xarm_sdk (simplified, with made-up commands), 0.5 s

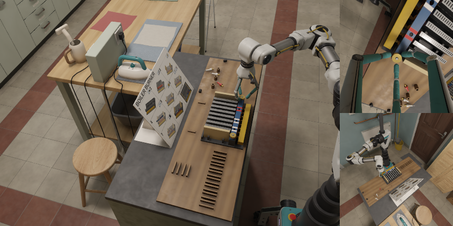R 427 -395 90, 0 0 -100, 99 -10 0, 33, tips 0 -23 199, 20 11 200, -20 12 199. Base. Camera 486 730 1202, 19 -64 -74, -98 -20 -7
arm.set_servo_cartesian([426.7, -394.5, 89.8, 179.9, 0.1, 84.1])
arm.set_gripper_position(159)
arm.move_thumb(0.0, -22.5, 199.0)
arm.move_index(19.7, 11.1, 199.5)
arm.move_middle(-19.9, 11.8, 199.3)
base.move(0.0, 0.0, 0.0)

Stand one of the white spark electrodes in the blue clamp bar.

arm.set_servo_cartesian([426.5, -394.0, 138.9, 180.1, 0.1, 84.2])
arm.set_gripper_position(160)
arm.move_thumb(0.0, -22.0, 198.9)
arm.move_index(19.6, 10.6, 199.5)
arm.move_middle(-20.1, 11.8, 199.3)
